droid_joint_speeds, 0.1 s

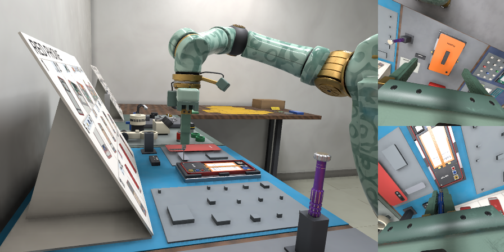R joints 140 52 -126 101 -100 91 -146, 558 -306 78, 0 0 -100, 33 94 0, 13. L joints 139 44 -95 97 159 -129 101, 535 224 234, 0 0 -100, 0 100 0, 110. Torso joints 141. Base. Camera 807 268 221, -40 -90 -18, -91 40 5

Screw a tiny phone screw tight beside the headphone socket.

[-0.04, -0.01, 0.00, -0.02, 0.00, -0.03, 0.01, 1.00, 0.00, 0.00, 0.00, 0.00, 0.00, 0.00, 0.00, 0.00, 0.000, 0.000, 0.000, 0.00]
